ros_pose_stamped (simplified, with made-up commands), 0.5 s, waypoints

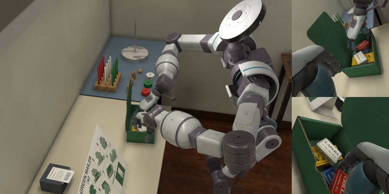R 553 -81 846, 10 -11 -99, 87 50 3, 69, tips 22 12 153, 29 102 155, 7 102 154. L 577 202 987, 11 -5 -99, -38 92 -9, 84, tips 21 -5 153, 30 -110 155, 6 -110 155. Base. Camera 654 1572 2243, -5 -80 -60, -100 4 3
right_pose: {position: {x: 0.5531, y: -0.0812, z: 0.8456}, orientation: {x: 0.500, y: 0.863, z: -0.024, w: 0.070}}
right_gripper: {position: 0.0691}
right_thumb: {thumb_x: 0.0217, thumb_y: 0.0125, thumb_z: 0.1533}
right_index: {index_x: 0.0293, index_y: 0.1020, index_z: 0.1548}
right_middle: {middle_x: 0.0066, middle_y: 0.1020, middle_z: 0.1542}
left_pose: {position: {x: 0.5774, y: 0.2022, z: 0.9867}, orientation: {x: -0.197, y: 0.979, z: -0.037, w: 0.047}}
left_gripper: {position: 0.0843}
left_thumb: {thumb_x: 0.0207, thumb_y: -0.0054, thumb_z: 0.1533}
left_index: {index_x: 0.0298, index_y: -0.1101, index_z: 0.1548}
left_middle: {middle_x: 0.0056, middle_y: -0.1101, middle_z: 0.1547}
base: {forward: 0.0000, left: 0.0000, turn_left: 0.000}

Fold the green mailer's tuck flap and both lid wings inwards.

right_pose: {position: {x: 0.5518, y: -0.0855, z: 0.9146}, orientation: {x: 0.484, y: 0.871, z: -0.026, w: 0.073}}
right_gripper: {position: 0.0778}
right_thumb: {thumb_x: 0.0217, thumb_y: 0.0079, thumb_z: 0.1533}
right_index: {index_x: 0.0293, index_y: 0.1071, index_z: 0.1548}
right_middle: {middle_x: 0.0055, middle_y: 0.1065, middle_z: 0.1542}
left_pose: {position: {x: 0.5773, y: 0.2022, z: 0.9868}, orientation: {x: -0.197, y: 0.978, z: -0.037, w: 0.047}}
left_gripper: {position: 0.0845}
left_thumb: {thumb_x: 0.0209, thumb_y: -0.0054, thumb_z: 0.1533}
left_index: {index_x: 0.0297, index_y: -0.1109, index_z: 0.1547}
left_middle: {middle_x: 0.0057, middle_y: -0.1098, middle_z: 0.1547}
base: {forward: 0.0001, left: 0.0000, turn_left: 0.000}
